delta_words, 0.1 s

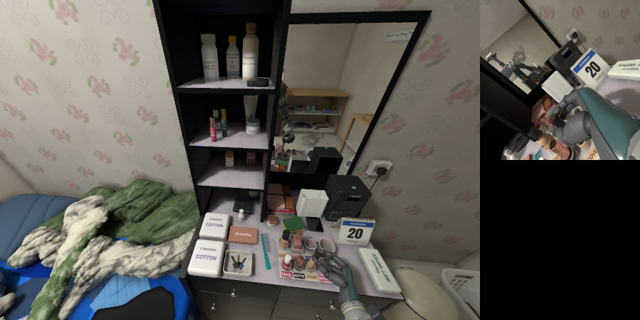R 274 598 277, -61 17 78, 79 0 62, 16, tips 15 32 125, 23 63 125, 6 62 125, -10 43 56, -22 42 51. Base. Head -15 34. Camera 979, 0 56 83, 100 0 0

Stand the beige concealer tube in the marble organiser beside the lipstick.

R right 1 away 1 tipaway 0 close 15t500513496i499495499m500491496r500500500l500500500 B500500500
